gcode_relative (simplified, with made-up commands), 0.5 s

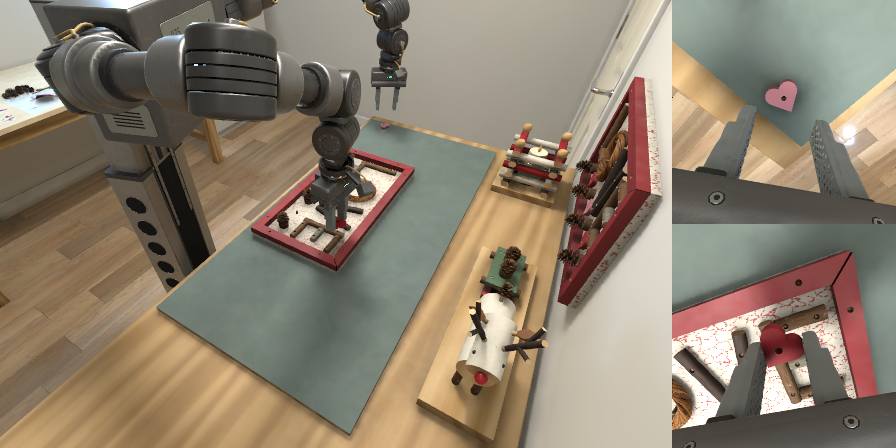R 496 -195 94, 0 0 -100, -42 -91 0, 31. L 540 412 92, 0 0 -100, -98 -20 0, 46. Base. Camera 619 -780 630, -15 72 -68, 98 21 0

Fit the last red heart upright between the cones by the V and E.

T1 G91 G1 X-98.9 Y63.3 Z-2.9 A0.3 B0.1 C39.8 S0.0
T2 G91 G1 X0.8 Y3.3 Z-0.7 A-0.1 B0.1 C-0.6 S45.7
